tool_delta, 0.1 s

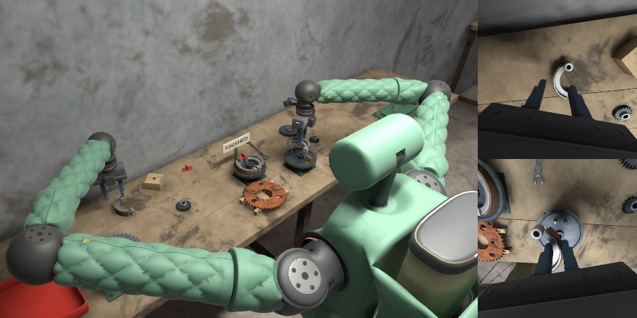R 249 825 1247, 0 100 -1, 53 1 85, 19. L -433 886 990, 0 100 0, 93 0 36, 44. Camera 1777, 0 59 80, 100 0 0

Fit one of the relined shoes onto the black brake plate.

R492535510500500508481 L500500500
